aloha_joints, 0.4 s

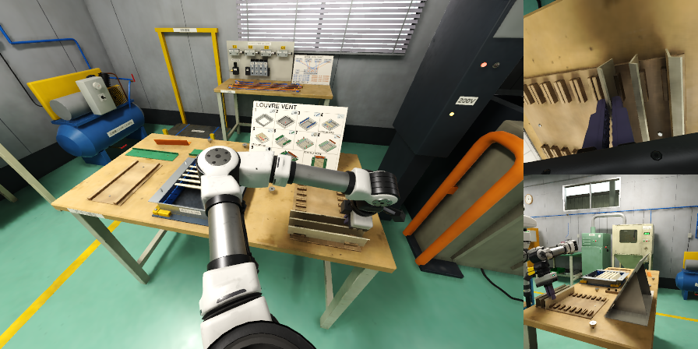R joints -21 101 91 120 102 83 0, 639 -283 50, 34 -7 -94, -92 19 -35, 6. Torso joints 548. Base. Head 0 39. Camera 256 0 551, 78 0 -63, 0 -100 0
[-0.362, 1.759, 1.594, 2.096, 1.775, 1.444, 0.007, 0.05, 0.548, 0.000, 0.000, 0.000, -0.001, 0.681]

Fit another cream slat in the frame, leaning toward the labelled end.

[-0.367, 1.784, 1.554, 2.089, 1.733, 1.464, 0.022, 0.00, 0.548, 0.000, 0.000, 0.000, -0.001, 0.681]
